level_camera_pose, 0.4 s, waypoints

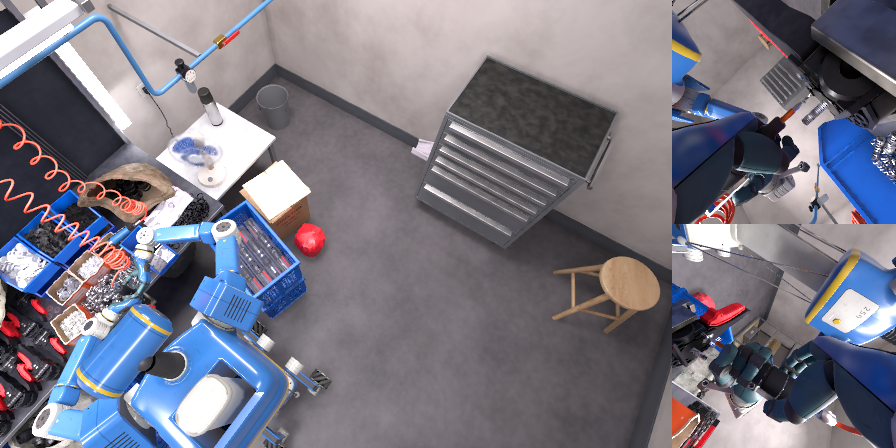R -832 1375 344, -73 22 -65, 67 0 -75, 39, tips 16 20 124, 21 74 126, 4 73 126. L -837 1431 398, 0 2 100, -100 1 0, 0, tips 36 -64 102, 20 -36 70, 5 -34 70. Base. Camera 1559, -1 91 42, 100 1 0
R292844336427522435567500425039t500500500i500500500m500500500 L291858349500502600400501500000t500500500i500500500m500500500 B500500500

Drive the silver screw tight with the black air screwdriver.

R292844336427522435567500426024t501514498i500493499m500494498 L291858349500502600400500500000t499498500i501492487m501491487
